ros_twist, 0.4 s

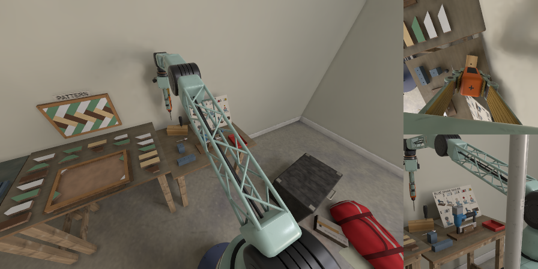R 1109 137 307, -1 1 -100, 96 -28 -1, 41. Base. Head -18 41. Camera 61 185 867, 72 -23 -66, -30 -95 0

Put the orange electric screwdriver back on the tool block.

twist: {linear: {x: 0.001, y: 0.001, z: -0.094}, angular: {x: 0.00, y: -0.01, z: 0.01}}
gripper: {position: 0.032}
cmd_vel: {linear: {x: 0.000, y: 0.000}, angular: {z: 0.000}}
head: {pan: 0.00, tilt: 0.00}
